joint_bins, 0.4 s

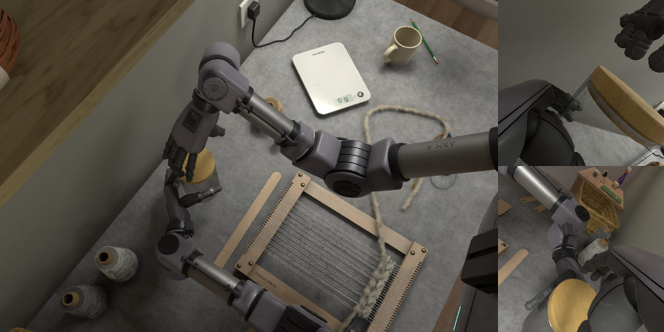R joints 39 -12 82 27 -109 -61, 579 -82 201, -1 -1 -100, 18 98 -1, 96, tips 15 -17 120, 26 111 122, 5 112 123, -17 111 119, -41 107 100. L joints 31 -9 51 73 -55 -11, 600 -64 84, -17 -95 -26, -98 17 0, 96, tips 15 16 122, 26 -106 124, 5 -99 125, -15 -99 121, -39 -97 106. Torso joints 540. Base. Camera 328 185 1009, 17 -33 -93, -89 -45 0

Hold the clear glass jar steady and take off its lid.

140 123 102 126 137 117 255 128 128 128 128 128 128 128 128 128 128 128 128 128 128 128 128 128 128 128 128 128 232 128 127 128 128 129 129 128 130 128 129 132 128 129 131 129 128 128 128 128
